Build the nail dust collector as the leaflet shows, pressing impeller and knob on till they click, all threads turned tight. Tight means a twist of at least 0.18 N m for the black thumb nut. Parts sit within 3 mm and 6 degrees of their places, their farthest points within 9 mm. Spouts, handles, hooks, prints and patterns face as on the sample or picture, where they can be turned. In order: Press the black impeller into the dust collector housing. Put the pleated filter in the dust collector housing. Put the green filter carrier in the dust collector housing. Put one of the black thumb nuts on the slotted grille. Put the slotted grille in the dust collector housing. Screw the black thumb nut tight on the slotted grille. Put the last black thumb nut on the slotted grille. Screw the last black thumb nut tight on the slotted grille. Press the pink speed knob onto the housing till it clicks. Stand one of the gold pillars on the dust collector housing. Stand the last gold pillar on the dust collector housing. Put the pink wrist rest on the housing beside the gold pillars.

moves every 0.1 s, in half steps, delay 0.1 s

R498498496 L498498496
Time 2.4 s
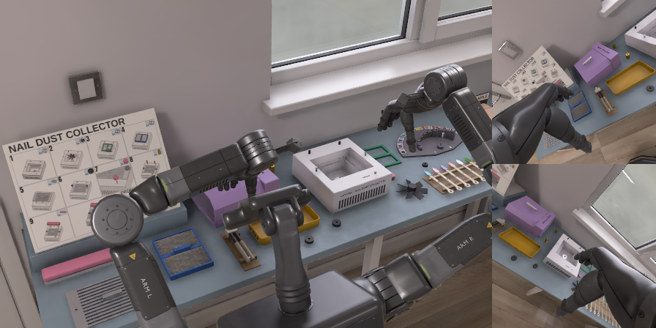C535 R598686548500600500454500589096t515488623i521606624m504606625r487607622l472604602e642682473 L499699505500600500546500411096t515512623i521394624m504394625r487393622l472396602e441666446

R501498497
R509506500499502503500
R523518507497506504500
R537536513496510506500
R547552520495514509500
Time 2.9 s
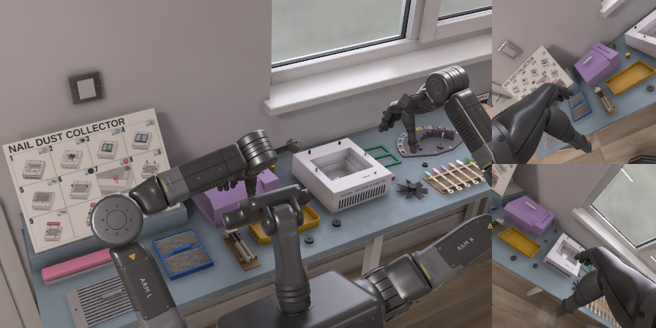C535 R599687549499600499455500589096t515488623i521606624m504606625r487607622l472604602e643684473 L499700505500600500546500411096t515512623i521394624m504394625r487393622l472396602e441666446

R550572525493516512500e530580521
R541588531490516511500e527592534
R525600539489514510500e519600544
R504606545488510508500e506602555
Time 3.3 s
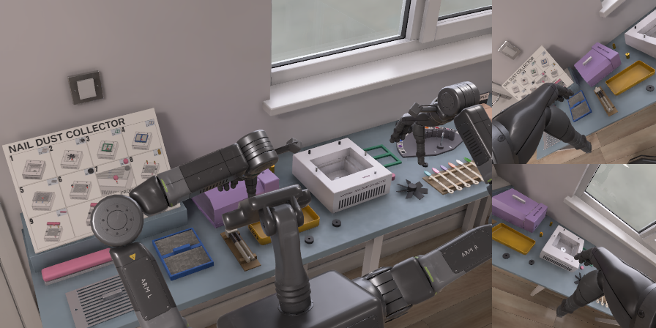C535 R608701554491599495464501593096t515488623i521606624m504606625r487607622l472604602e648698477 L499700505500600500546500411096t515512623i521394624m504394625r487393622l472396602e441666446

R475606550490506507500e492602566
R445600553491502504500e480598578 L499498498
R419584552494498501500e462588587
R395566550498494496500e445572593
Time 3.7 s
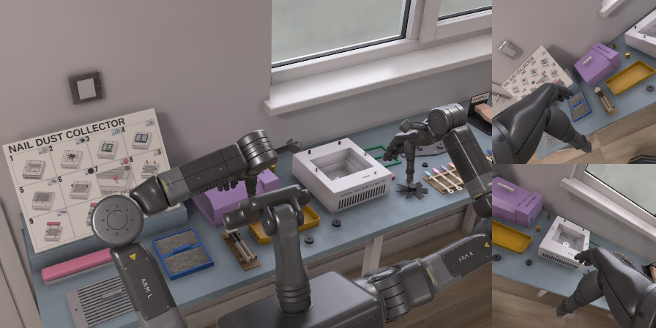C535 R605721563485598488468506595096t515488623i521606624m504606625r487607622l472604602e648717489 L499700505500600500546500411096t515512623i521394624m504394625r487393622l472396602e441666446

R379546544503492492500e433552592
R371522537508490489500e428532585
R372504530510490489500e424516578
R381490519515490489500e426502568
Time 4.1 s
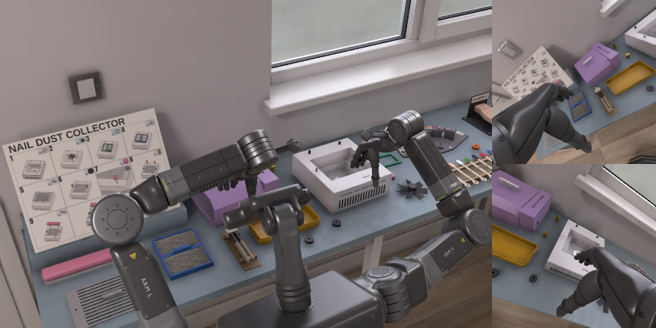C535 R583732573490599488464508593096t515488623i521606624m504606625r487607622l472604602e636728506 L499700505500600500546500411096t515512623i521394624m504394625r487393622l472396602e441666446

R395482512515490489500e436496553
R411478505515492490500e445490542
R432480501512494492500e456490532
R457484498e475494517
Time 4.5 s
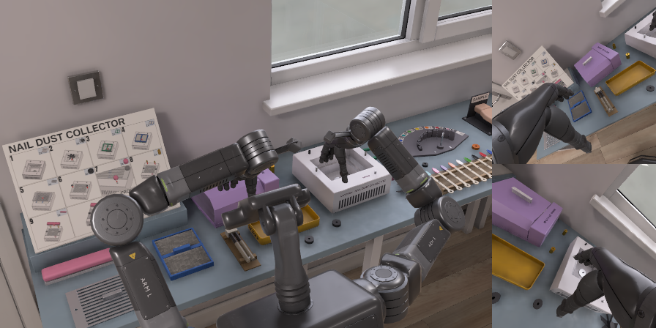C535 R563730577498600496458503591096t515488623i521606624m504606625r487607622l472604602e623728518 L499699505500600500546500411096t515512623i521394624m504394625r487393622l472396602e442666446

R479492499504498498500
hold
hold
hold
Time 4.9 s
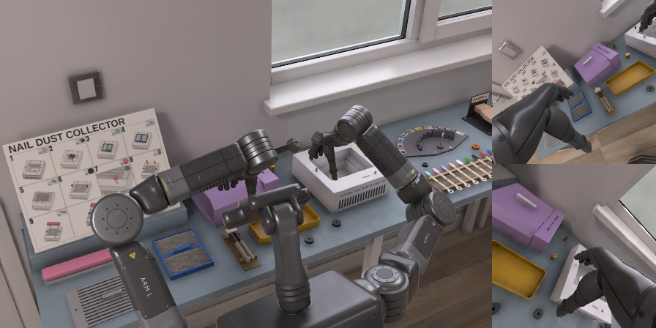C535 R557728578500600500457500590096t515488623i521606624m504606625r487607622l472604602e619727520 L499699505500600500546500411096t515512623i521394624m504394625r487393622l472396602e442666446

hold
hold
hold
R500494496
R499494494
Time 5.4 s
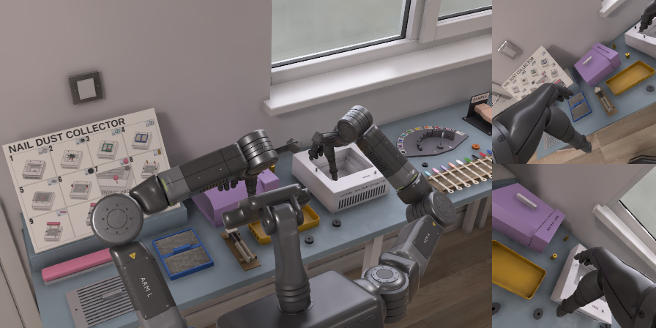C535 R557728578500600500457500590096t515488623i521606624m504606625r487607622l472604602e619727520 L499700505500600500546500411096t515512623i521394624m504394625r487393622l472396602e442666446

hold
hold
hold
R501492497 L500494496e499506507
R502476495503500501500e488502503 L501480493503500501500e497516526
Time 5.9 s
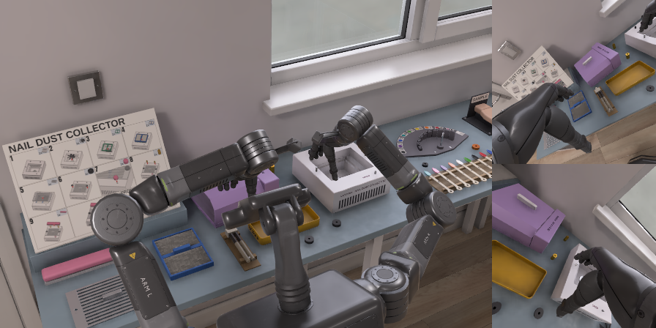C535 R557728577500600500457500590096t515488623i521606624m504606625r487607622l472604602e619727520 L499700505500600500546500411096t515512623i521394624m504394625r487393622l472396602e442666446

R501456493e478494504 L502462490e499520540
R499446494e470484501 L503450492e504518545
R498452496e470478497 L500454496e506516541
R498470501e471486496 L496468502e508524540
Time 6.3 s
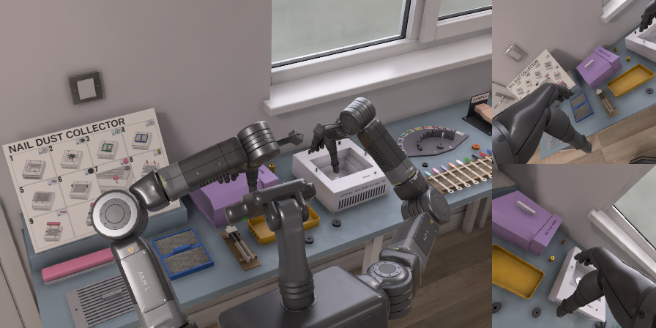C535 R558720577499600501457499590096t515488623i521606624m504606625r487607622l472604602e616725521 L500692504499600501546501411096t515512623i521394624m504394625r487393622l472396602e441668451

R497494504497500499500e473504500 L494490505497500499500e505530533
Re482512504 Le503524521
R496504502499500498500 L496504502
hold
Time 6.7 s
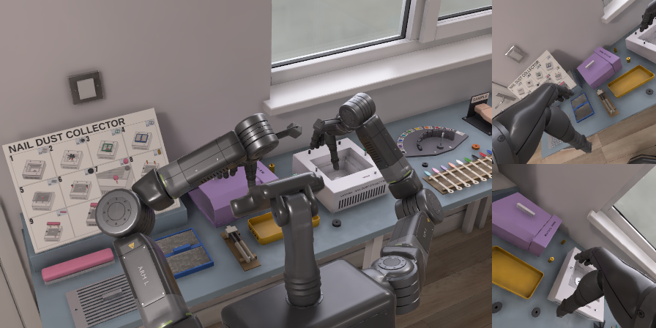C535 R557719577500600499457500590096t515488623i521606624m504606625r487607622l472604602e611724521 L499690505500600500547500412096t515512623i521394624m504394625r487393622l472396602e442673457

hold
hold
B500499500
B501494500
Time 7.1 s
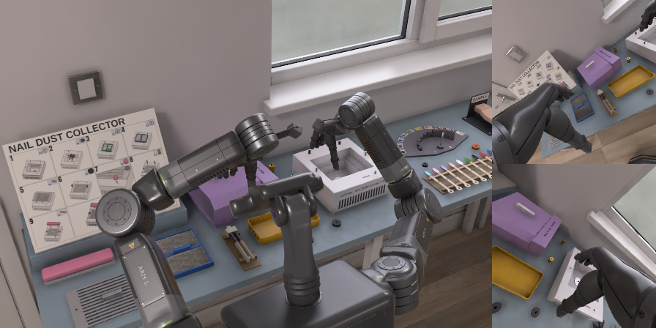C535 R557718577500600500457500590096t515488623i521606624m504606625r487607622l472604602e611724521 L499690505500600500546500411096t515512623i521394624m504394625r487393622l472396602e442673457

B501485499
B502476499
B503468498
R506498499 B504461498
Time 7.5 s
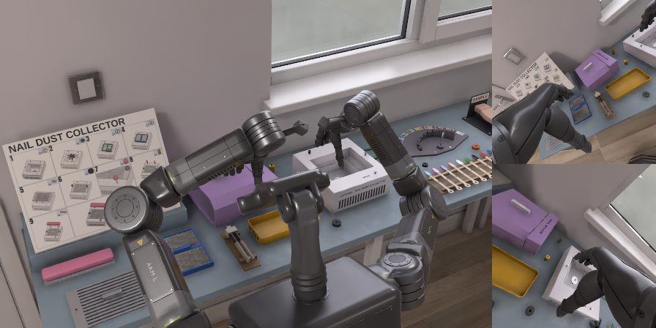C535 R563718581500600500457500590096t515488623i521606624m504606625r487607622l472604602e616725524 L504690509500600500546500411096t515512623i521394624m504394625r487393622l472396602e447673460

B504454497
B505448497
B505443497
B506439497
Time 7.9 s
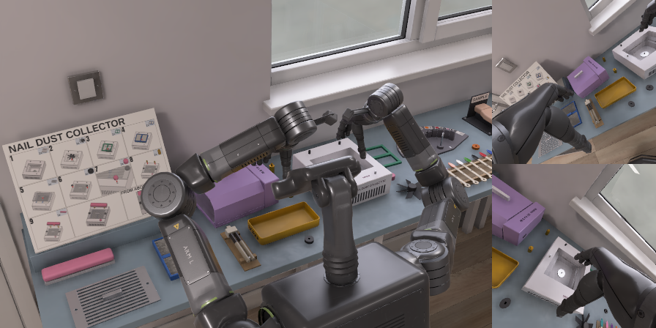C535 R581718591500600500458500591096t515488623i521606624m504606625r487607622l472604602e632724533 L522690520500600500546500411096t515512623i521394624m504394625r487393622l472396602e463673471

B506436496
B506435496
B506432496
B506433496
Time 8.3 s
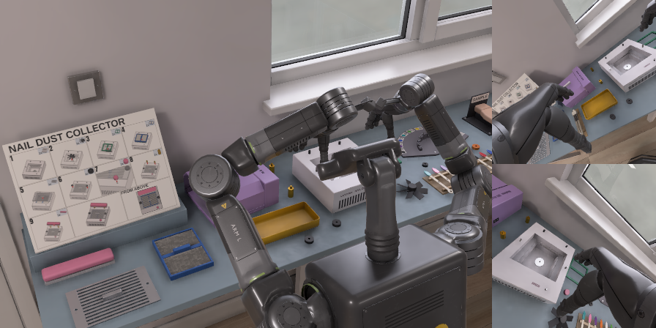C535 R605718605500600500459500591096t515488623i521606624m504606625r487607622l472604602e655724546 L546690535500600500545500411096t515512623i521394624m504394625r487393622l472396602e485673486

B506434496
B506437496
B506439497
B505444497
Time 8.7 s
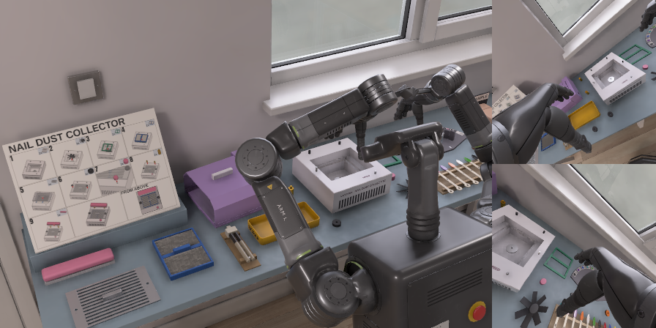C535 R631718619500600500460500592096t515488623i521606624m504606625r487607622l472604602e679724560 L570690549500600500544500410096t515512623i521394624m504394625r487393622l472396602e509673501

B505449497
B504456497
B504463498
B503470499
